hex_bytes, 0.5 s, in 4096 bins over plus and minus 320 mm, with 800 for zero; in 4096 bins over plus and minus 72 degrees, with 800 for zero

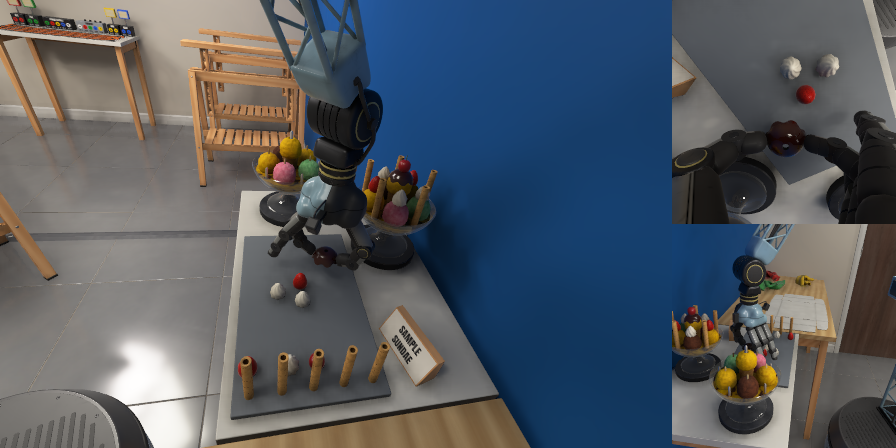R 31 406 442, 1 100 0, -92 1 38, 44, tips 0 -33 158, 30 99 175, 0 34 160, -30 99 175. Camera 462, 7 59 81, 99 -12 0

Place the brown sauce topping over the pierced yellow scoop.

6FD90654D8037FD7F1CE7800800800800800800800800800800800800
